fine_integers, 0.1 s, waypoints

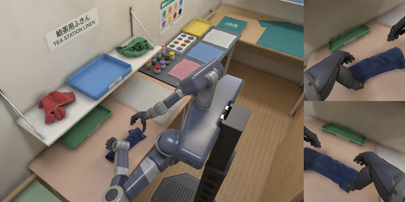R 414 -9 89, 6 31 -95, 99 -12 2, 78, tips 15 0 124, 21 93 125, 4 93 125, -13 94 121, -28 95 107. L 429 172 81, -4 -27 -96, -99 11 1, 82, tips 15 2 124, 21 -96 126, 4 -95 126, -13 -96 122, -28 -96 107. Base. Camera -138 729 1279, 36 -59 -72, -85 -52 0
41442,-850,8881,-21773,-19453,-3767,7817,1482,-4,12429,2116,9288,12519,425,9338,12505,-1277,9369,12144,-2762,9459,10711,42931,17156,8124,19505,-21710,2652,8206,1503,169,12431,2097,-9563,12562,376,-9511,12569,-1256,-9590,12183,-2778,-9604,10658,0,0,0

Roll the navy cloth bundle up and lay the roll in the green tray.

42061,131,7953,-21771,-19561,-3784,7793,1488,42,12425,2111,9314,12509,429,9359,12505,-1272,9397,12127,-2745,9441,10736,43575,16524,7520,19624,-21699,2576,8202,1511,159,12434,2090,-9573,12555,382,-9452,12563,-1252,-9545,12157,-2776,-9613,10639,-43,0,0
